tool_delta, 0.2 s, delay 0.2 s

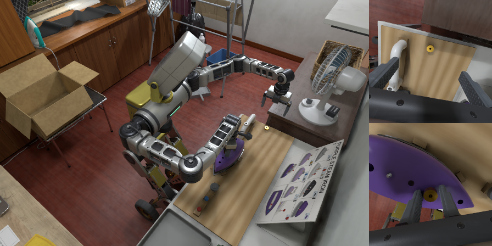R 201 970 705, 0 100 0, 4 0 -100, 32. L 466 895 922, 0 100 0, 81 0 -58, 110. Base. Camera 1065, 0 74 68, 100 0 0

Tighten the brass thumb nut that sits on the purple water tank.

R500500500500500442500 L500500500 B500500500
